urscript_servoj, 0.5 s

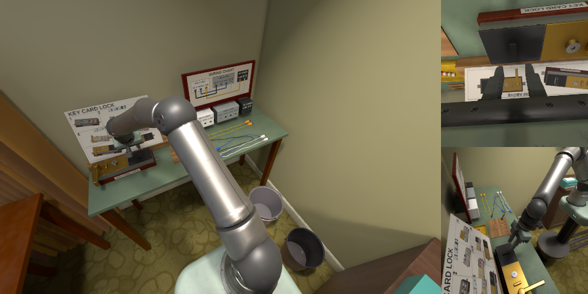R joints -7 49 23 78 -43 39 50, 714 224 927, 43 0 -91, 0 100 0, 32. Torso joints 518. Camera 4 112 1531, 62 -32 -72, -47 -88 0
servoj([-0.1239, 0.8538, 0.4057, 1.3527, -0.7487, 0.6733, 0.8668])
rq_move(180)
set_torso([0.518])

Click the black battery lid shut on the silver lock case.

servoj([-0.1218, 0.8469, 0.4110, 1.3542, -0.7455, 0.6818, 0.8643])
